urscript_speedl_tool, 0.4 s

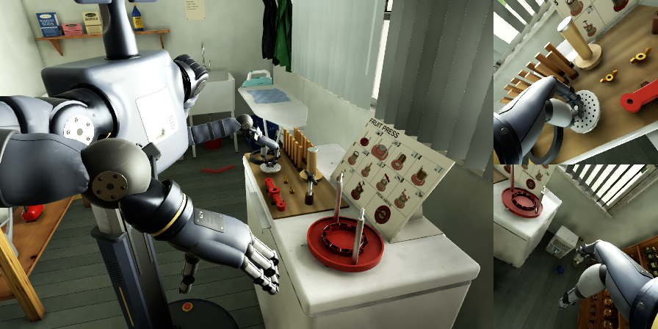R -44 340 302, 0 100 0, 99 0 16, 96, tips 15 -12 123, 21 106 124, 4 106 125, -13 107 122, -28 104 102. L 76 607 1162, 1 100 0, -98 1 -18, 4, tips 16 -36 124, 24 -54 125, 6 -57 126, -10 -40 60, -21 -40 54. Base. Camera 667, -2 46 89, 100 5 0

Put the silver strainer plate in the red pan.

speedl(in_tool([0.000, 0.000, 0.000, 0.00, 0.00, 0.00]), a=5) # right
rq_move(0) # right
set_thumb([0.000, 0.000, 0.000]) # right
set_index([0.000, 0.000, 0.000]) # right
set_middle([0.000, 0.000, 0.000]) # right
set_ring([0.000, 0.000, 0.000]) # right
set_little([0.000, 0.000, 0.000]) # right
speedl(in_tool([0.217, 0.011, -0.071, 0.00, 0.00, 0.05]), a=5) # left
rq_move(255) # left
set_thumb([0.001, -0.012, -0.005]) # left
set_index([-0.002, 0.008, -0.003]) # left
set_middle([-0.001, 0.007, -0.004]) # left
set_ring([0.000, -0.003, -0.003]) # left
set_little([0.000, -0.001, -0.003]) # left
set_base([0.000, 0.000, 0.000])
